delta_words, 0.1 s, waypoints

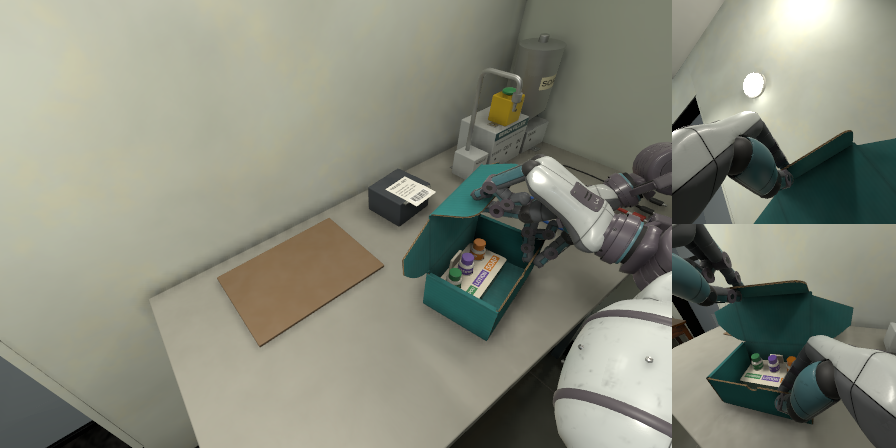R 343 534 471, -41 79 -46, -74 0 67, 0, tips 22 48 153, 25 67 155, 8 55 79. L 209 370 453, -62 56 55, 42 83 -38, 0, tips 21 -47 153, 25 -66 155, 9 -56 79. Base. Camera 1471, -5 67 74, 100 8 0

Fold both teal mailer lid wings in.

R down 1 tipaway 0 open 1t500499500i500501500m500500500 L right 5 up 8 near 4 tipnear 3 tipright 3t500497499i501504499m500500500 B500500500
